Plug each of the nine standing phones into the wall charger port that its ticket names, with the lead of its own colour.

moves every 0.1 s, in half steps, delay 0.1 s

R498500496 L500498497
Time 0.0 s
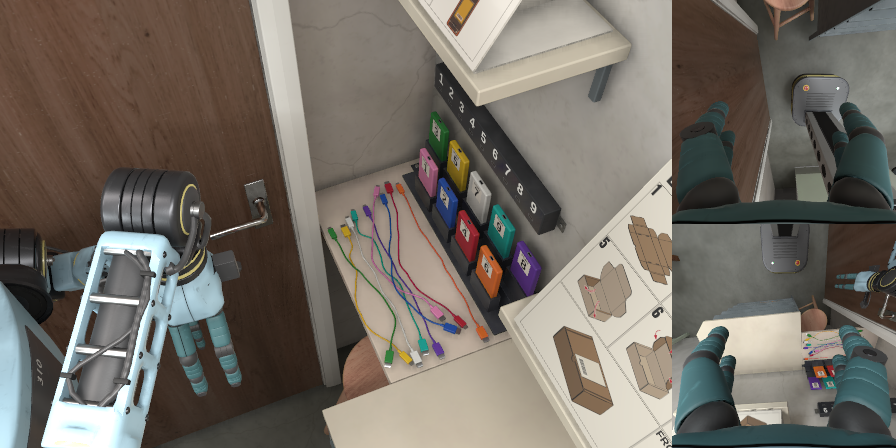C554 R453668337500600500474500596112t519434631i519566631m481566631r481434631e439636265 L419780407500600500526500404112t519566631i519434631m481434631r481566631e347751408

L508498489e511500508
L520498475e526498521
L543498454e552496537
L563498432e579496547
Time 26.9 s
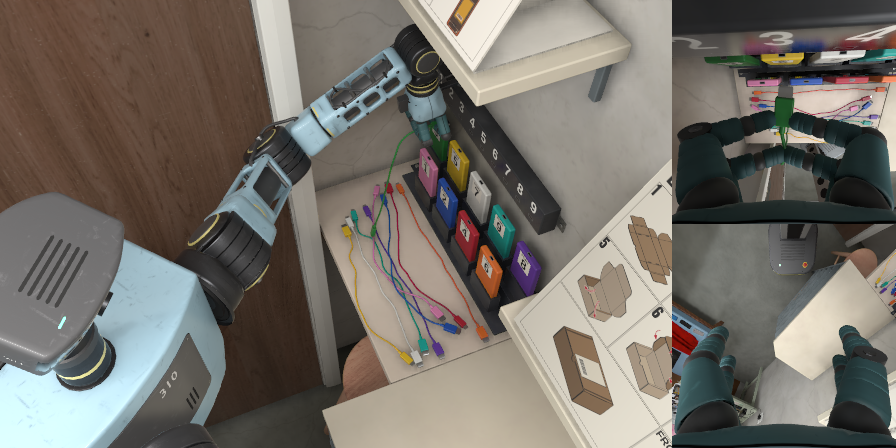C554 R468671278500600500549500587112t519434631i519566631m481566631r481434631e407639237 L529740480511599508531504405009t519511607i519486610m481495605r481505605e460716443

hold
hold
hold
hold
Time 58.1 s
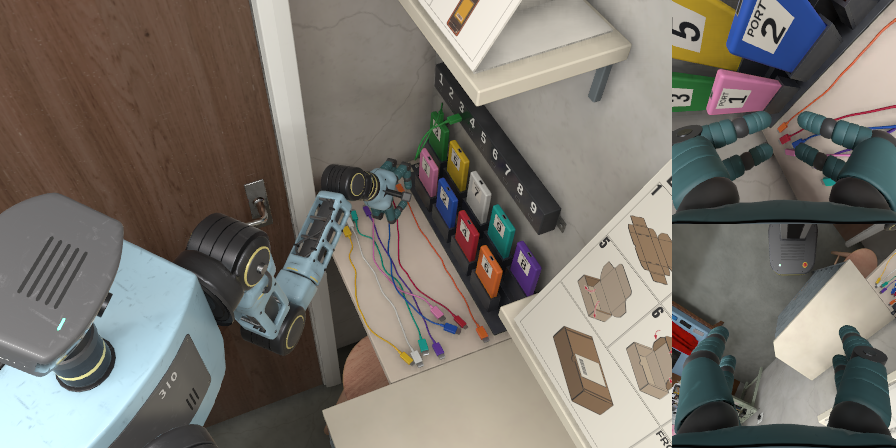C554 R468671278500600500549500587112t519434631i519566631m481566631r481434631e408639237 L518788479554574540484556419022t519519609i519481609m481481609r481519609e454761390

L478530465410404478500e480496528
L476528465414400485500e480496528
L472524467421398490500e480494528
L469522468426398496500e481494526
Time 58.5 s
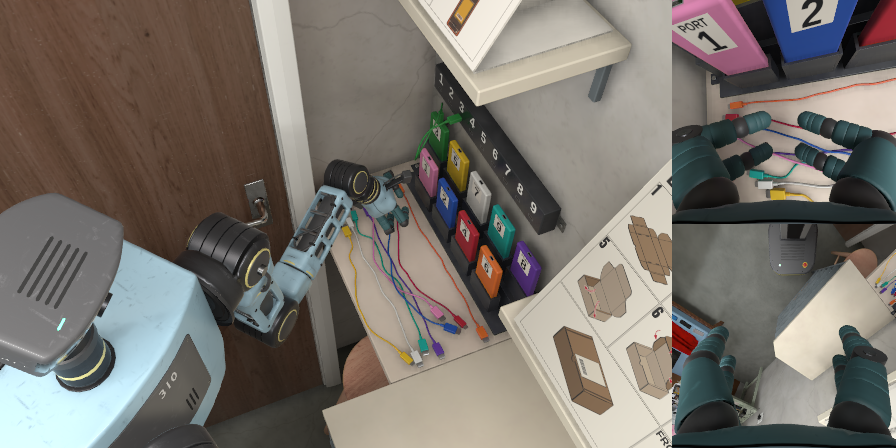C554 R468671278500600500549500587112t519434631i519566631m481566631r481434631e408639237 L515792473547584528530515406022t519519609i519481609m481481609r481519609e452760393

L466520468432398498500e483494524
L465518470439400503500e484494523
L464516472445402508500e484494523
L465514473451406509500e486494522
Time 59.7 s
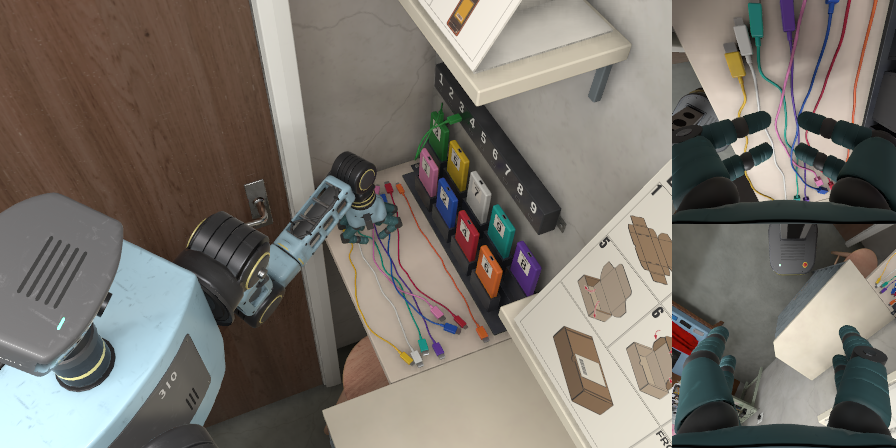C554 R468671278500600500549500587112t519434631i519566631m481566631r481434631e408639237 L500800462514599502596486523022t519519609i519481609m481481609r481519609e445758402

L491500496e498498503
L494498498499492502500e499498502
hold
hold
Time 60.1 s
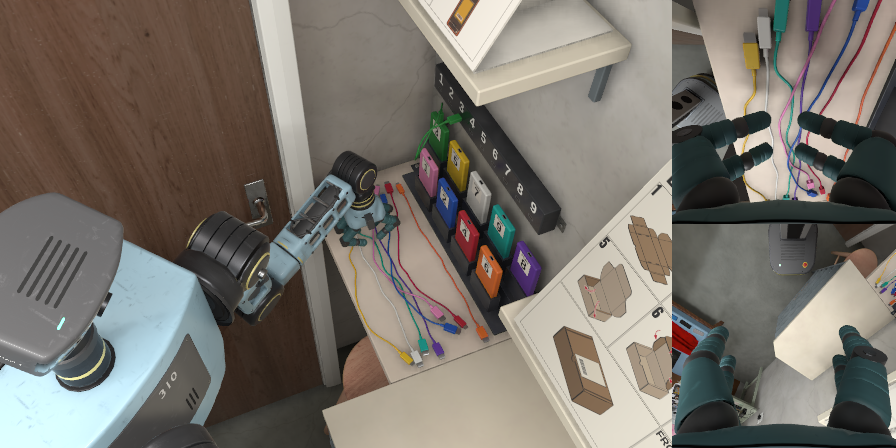C554 R468671278500600500549501587112t519434631i519566631m481566631r481434631e408639237 L499800461511599501593490535022t519519609i519481609m481481609r481519609e445757402

hold
L481508509
L466516517
L447524526
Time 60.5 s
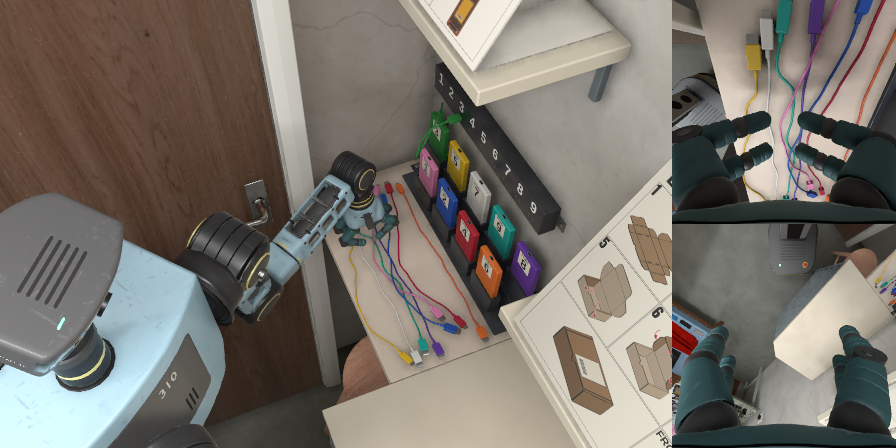C554 R468671278500600500549500587112t519434631i519566631m481566631r481434631e408639237 L498800461511599501593490535022t519519609i519481609m481481609r481519609e445757402

L441528531
L449530530
L465530524500500500500
L482522514
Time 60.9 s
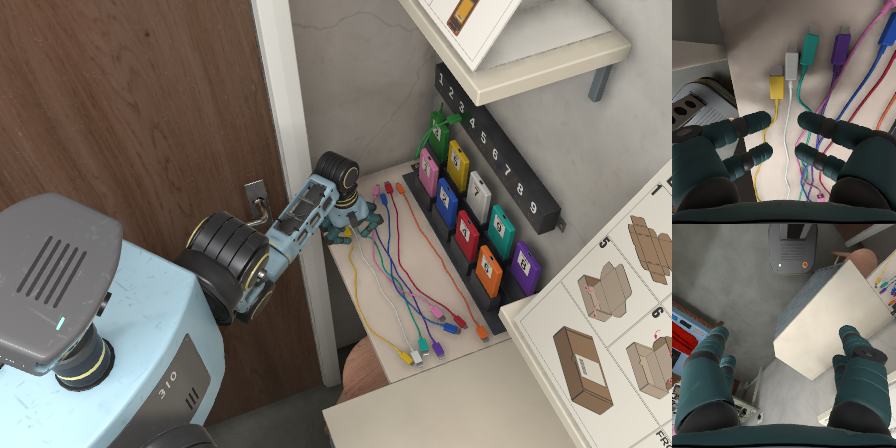C554 R468671278500600500549500587112t519434631i519566631m481566631r481434631e408639237 L490805466511599500593489535022t519519609i519481609m481481609r481519609e441757403

hold
hold
hold
hold
L497508498
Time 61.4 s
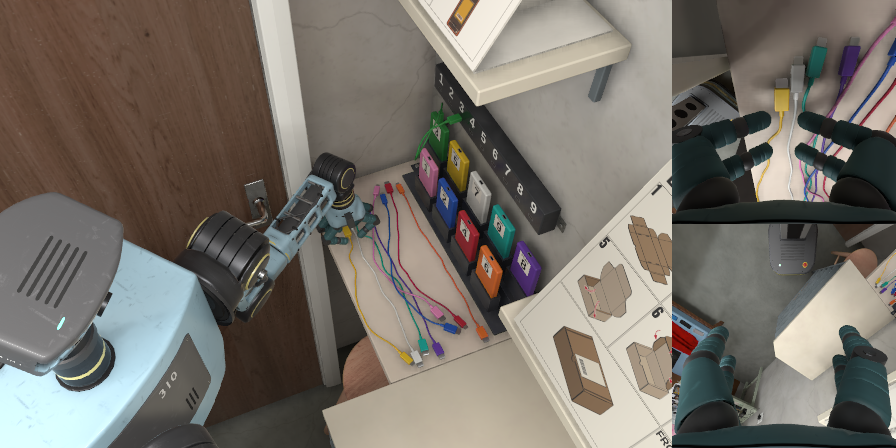C554 R468671278500600500549500587112t519434631i519566631m481566631r481434631e408639237 L488807468511599500593490535022t519519609i519481609m481481609r481519609e441756403

L494520498
L495530497
L497532498
L494526498504500505500
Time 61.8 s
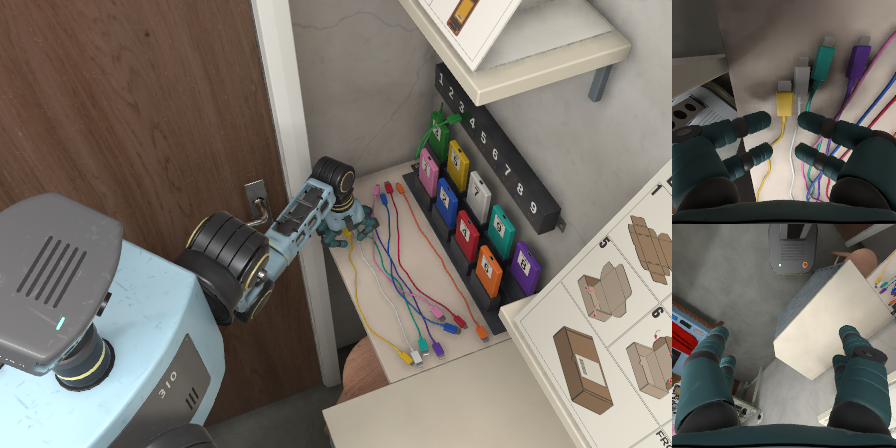C554 R468671278500600500549500587112t519434631i519566631m481566631r481434631e408639237 L488811467511599500593490535022t519519609i519481609m481481609r481519609e441757403

L491516496507500510500
L486508495507500515500
L485502494502500514500
L485500494498500513500
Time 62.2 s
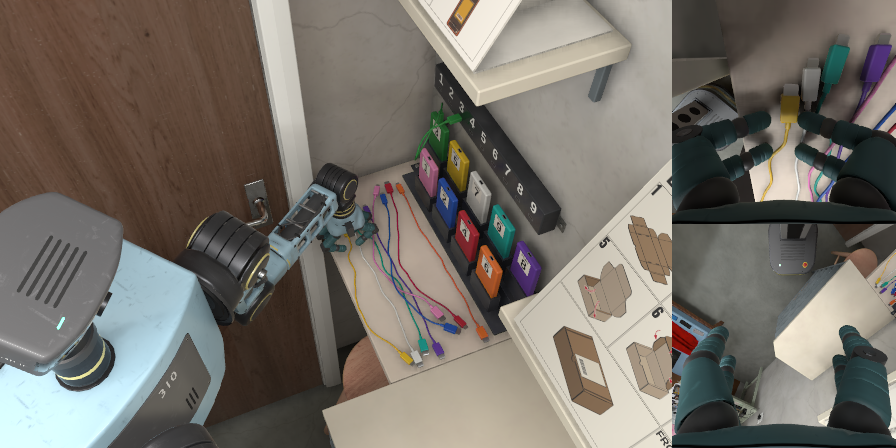C554 R468671278500600500549500587112t519434631i519566631m481566631r481434631e408639237 L487814467505600503593494535022t519519609i519481609m481481609r481519609e441757402

L486502495497500510500
L490506497
L492510497499500504500t500499500
L494510498
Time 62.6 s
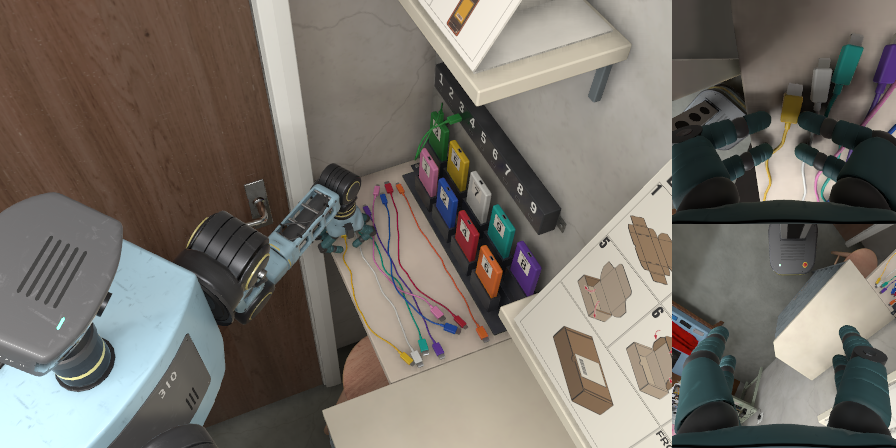C554 R468671278500600500549500587112t519434631i519566631m481566631r481434631e408639237 L485814466500600502594499535022t519519609i519481609m481481609r481519609e441757403

hold
hold
Lt500495500i500505500m500504501r500496501
hold
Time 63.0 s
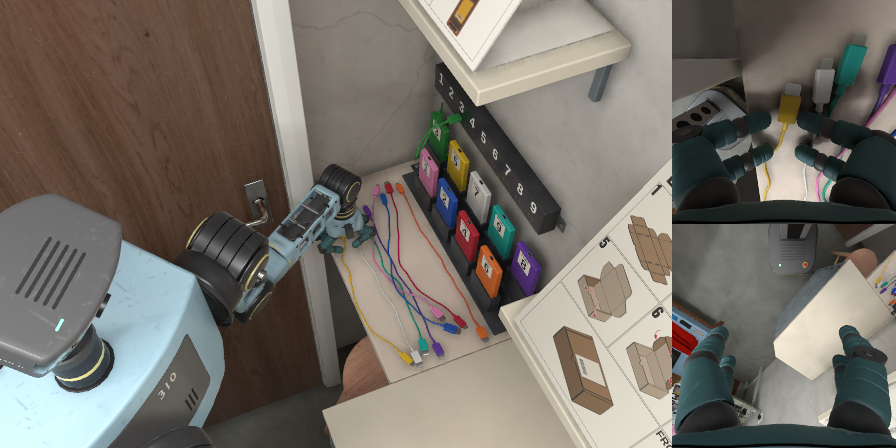C554 R468671278500600500549500587112t519434631i519566631m481566631r481434631e408639237 L485814466499600502594500535021t519518609i519481609m481482608r481519608e441757403

Lt500495500m500504501r500496501
Lt500500501m500504501r500496501
Li500499500m500504501r500496501
Lt500501500m500504501r500496501
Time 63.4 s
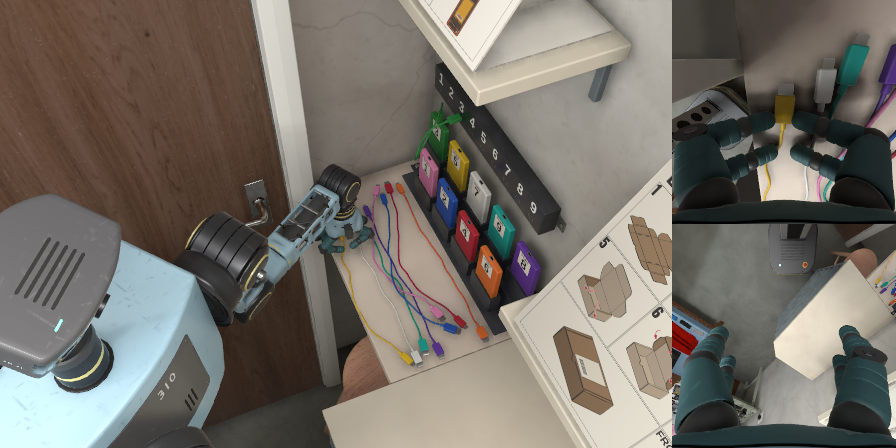C554 R468671278500600500549500587112t519434631i519566631m481566631r481434631e408639237 L484814466499600502594500535013t519514609i519485609m481487608r481513608e441757403

Lm500504501r500496501
Lm500504501r500496501
Lm500504501r500496501
Lm500504501r500496501
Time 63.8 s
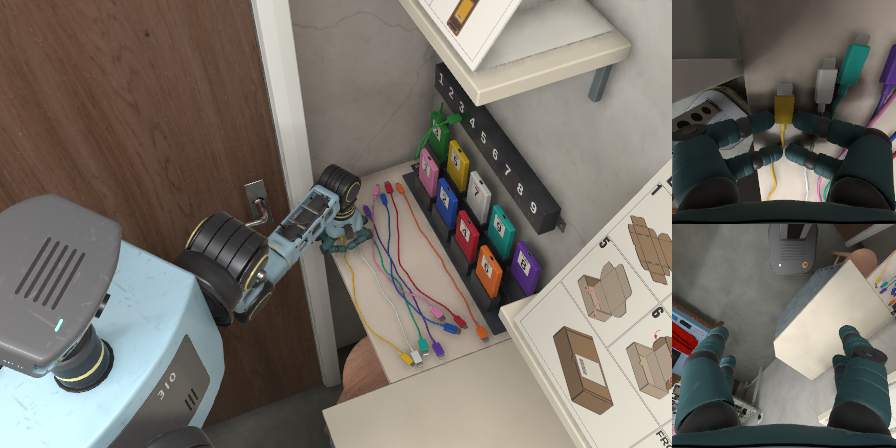C554 R468671278500600500549500587112t519434631i519566631m481566631r481434631e408639237 L484815466499600502594500535014t519515608i519484608m481492608r481508608e441757403

Lm500504501r500496501
Lm500504501r500496501
Lm500504501r500496501
Lm500505500r500495500
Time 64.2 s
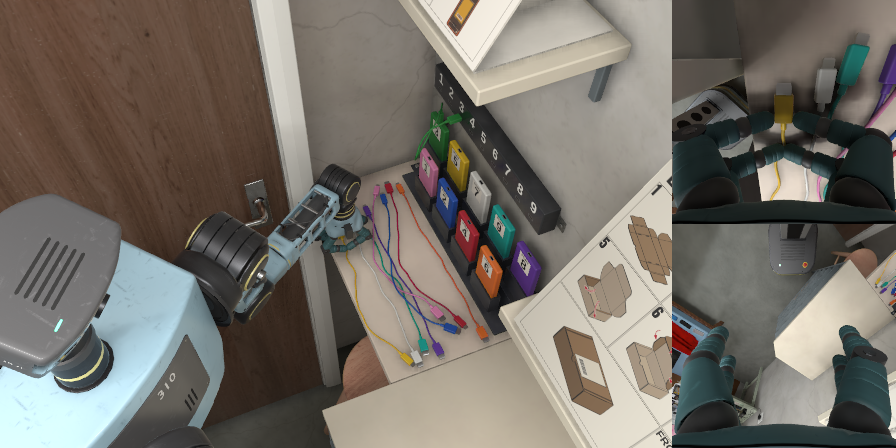C554 R467671278500600500549500587112t519434631i519566631m481566631r481434631e408639237 L484814466499600502594500535015t519515609i519484609m481494609r481506609e441757403

Lm500505500r500495500
hold
Lt500498499i500504498m500504497r500496497
Lt500492495i500512493m500512490r500488490
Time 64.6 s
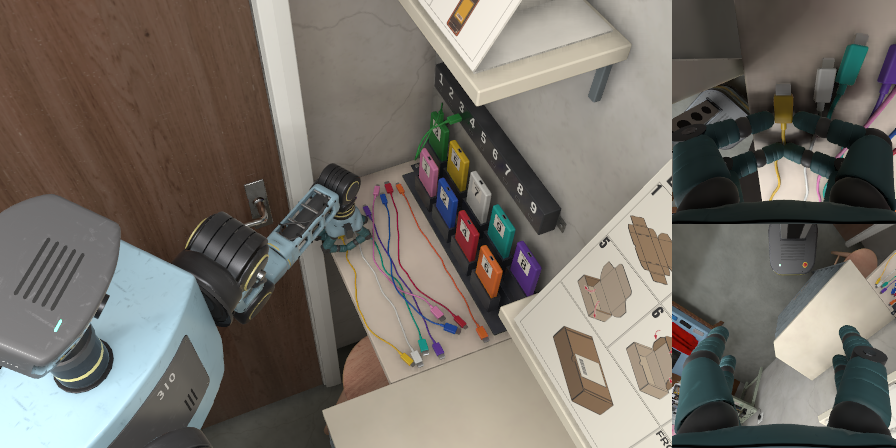C554 R467671278500600500549500587112t519434631i519566631m481566631r481434631e408639237 L484814466500600501594500535015t519515609i519484609m481494610r481506610e441757403

Lt500488491i500518486m500518483r500482483
Lt500488490i500518485m500519481r500481481
Lm500519482r500481482
L500506500t500489492
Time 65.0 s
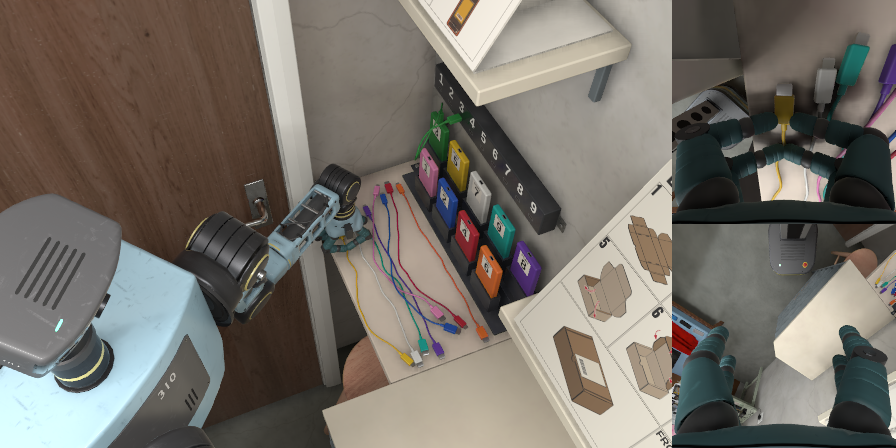C554 R468671278500600500549500587112t519434631i519566631m481566631r481434631e408639237 L484814466499600502594500535009t519512606i519487607m481494609r481506609e441757403

L500504500t500490493
L500500500
L500494500
L500484500
L498468499e491498506
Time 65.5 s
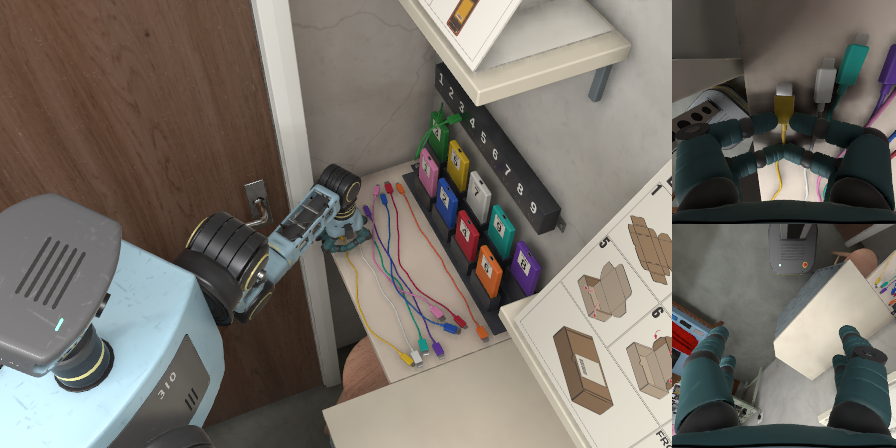C554 R468671278500600500549500587112t519434631i519566631m481566631r481434631e408639237 L484814466499600502594500535008t519512606i519487607m481494609r481505609e441757403

L498452499t500491494i500515488m500518484r500483484e490496507
L497452500t500493496i500512491m500515487r500485487
L497466500t500494497i500510493m500513489r500487489
Lt500496498i500507495m500510492r500490492
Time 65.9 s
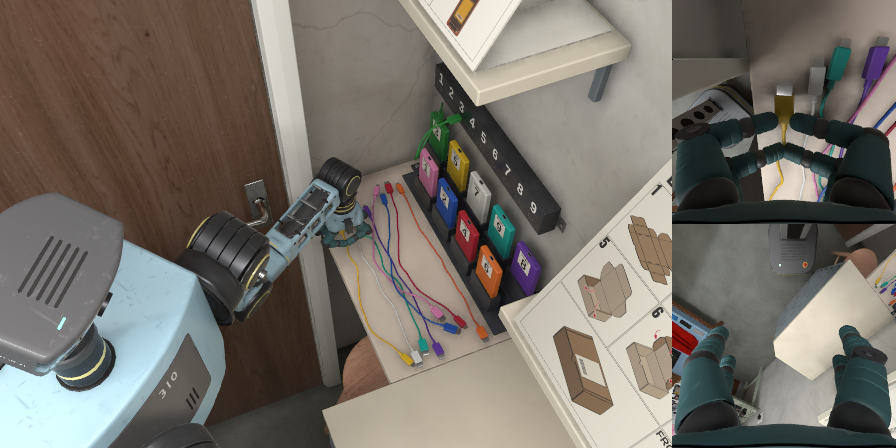C554 R468671278500600500549501587112t519434631i519566631m481566631r481434631e408639237 L485808466499600502594500535009t519512606i519487607m481494609r481506609e440756404

L498494499t500498500i500504497m500507495r500492495
Lt500500501i500502499m500505497r500495497
hold
L498500496t500498500i500504498m500506496r500494496
